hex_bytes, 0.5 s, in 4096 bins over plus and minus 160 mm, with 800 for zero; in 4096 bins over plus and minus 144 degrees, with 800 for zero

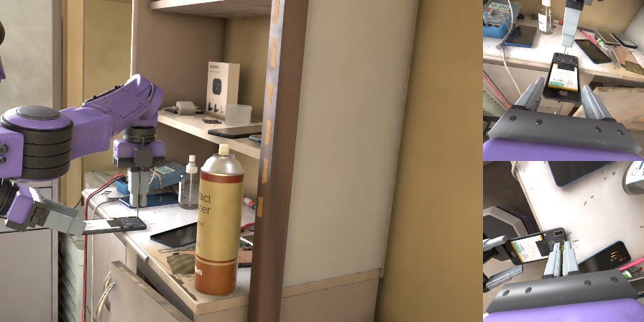R -192 299 1032, 2 100 0, 91 -1 42, 7. L -304 333 969, 81 41 42, 46 0 -89, 72. Camera 350, 1 19 98, 100 -7 0

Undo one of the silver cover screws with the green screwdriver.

7E780C77E8007FE7BEFF380080080080080080043A
